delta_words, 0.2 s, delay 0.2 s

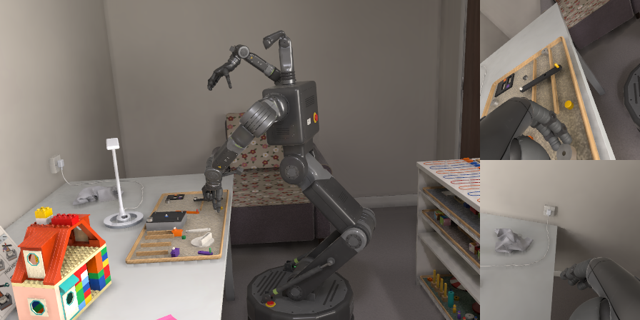R -121 217 2477, -12 91 -40, -96 0 29, 96, tips 15 -12 123, 21 106 124, 4 106 125, -13 107 122, -28 104 102. L -137 652 1820, 0 100 -1, 21 -1 -98, 18, tips 15 -29 124, 24 -61 126, 6 -62 125, -10 -40 58, -21 -41 52. Base. Camera 696, -2 24 97, 100 7 0

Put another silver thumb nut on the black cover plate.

R right 0 L left 3 up 13 ccw 2 close 14t501492498i499504499m500503499r499499499l500500499
